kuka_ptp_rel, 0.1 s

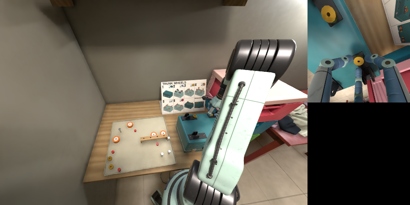R joints 69 27 103 10 48 14, 169 -458 194, 0 1 -100, 1 -100 -1, 34, tips 0 -25 146, 22 12 146, -22 12 147. Torso joints 282. Base. Camera 38 160 757, 58 -44 -69, -60 -80 0

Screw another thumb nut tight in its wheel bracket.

PTP_REL {A1 -0.04, A2 -0.06, A3 -0.04, A4 -0.13, A5 0.01, A6 -12.27}
GRIP(34.6)
